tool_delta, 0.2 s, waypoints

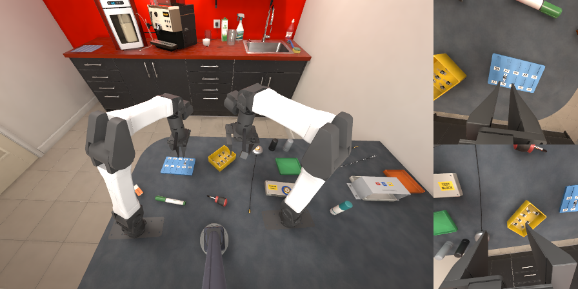R 99 482 375, -3 100 8, -100 -3 -3, 75. L -166 536 397, 1 100 -6, -100 2 5, 22. Camera 1462, 0 75 66, 100 0 0

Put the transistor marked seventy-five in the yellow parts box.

R464423500497500494500 L485499543500498507500
